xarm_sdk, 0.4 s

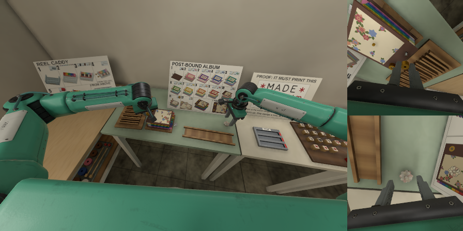R 564 -296 852, 1 0 -100, 99 15 1, 52. L 546 176 904, 33 13 -93, -39 92 -1, 18. Camera 132 4 1392, 64 4 -77, 6 -100 0
right.set_servo_cartesian([564.2, -296.2, 851.9, 179.5, 0.2, 98.7])
right.set_gripper_position(399)
left.set_servo_cartesian([546.3, 175.7, 904.0, -179.2, 21.0, -156.6])
left.set_gripper_position(137)

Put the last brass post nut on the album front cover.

right.set_servo_cartesian([564.1, -296.1, 852.0, 179.5, 0.2, 98.7])
left.set_servo_cartesian([538.0, 170.7, 899.5, -179.2, 21.0, -156.7])
left.set_gripper_position(100)
